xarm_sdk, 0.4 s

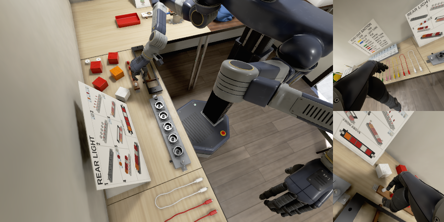R 412 -279 76, -1 0 -100, 96 -29 -1, 12, tips 15 27 124, 16 65 125, 7 44 73, -10 40 65, -21 39 59. L 401 437 299, 0 0 -100, -100 0 0, 96, tips 15 12 123, 21 -106 124, 4 -106 125, -13 -107 122, -28 -104 102. Base. Camera 693 272 792, -33 -36 -87, -79 61 4
right.set_servo_cartesian([412.4, -279.2, 75.9, -179.6, 0.1, 73.0])
right.set_gripper_position(106)
right.move_thumb(15.2, 27.4, 123.7)
right.move_index(15.6, 65.2, 124.7)
right.move_middle(6.6, 43.6, 73.4)
right.move_ring(-10.1, 40.0, 65.3)
right.move_little(-21.0, 38.9, 59.0)
left.set_servo_cartesian([400.8, 437.4, 299.2, 179.9, 0.1, -90.0])
left.set_gripper_position(850)
left.move_thumb(15.1, 12.0, 123.1)
left.move_index(21.1, -105.7, 124.2)
left.move_middle(4.0, -106.2, 125.3)
left.move_ring(-12.5, -106.9, 121.5)
left.move_little(-28.1, -104.4, 102.2)
base.move(0.0, 0.0, 0.0)

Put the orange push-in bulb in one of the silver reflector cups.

right.set_servo_cartesian([411.5, -362.8, 68.3, -179.7, 0.1, 73.0])
right.set_gripper_position(47)
right.move_thumb(15.8, 30.7, 123.1)
right.move_index(16.1, 61.7, 124.0)
right.move_middle(6.6, 43.5, 73.8)
right.move_ring(-10.1, 40.3, 65.7)
right.move_little(-21.0, 39.1, 59.8)
left.set_servo_cartesian([400.8, 437.1, 299.3, 179.9, 0.1, -90.0])
base.move(-0.1, 0.0, 0.0)
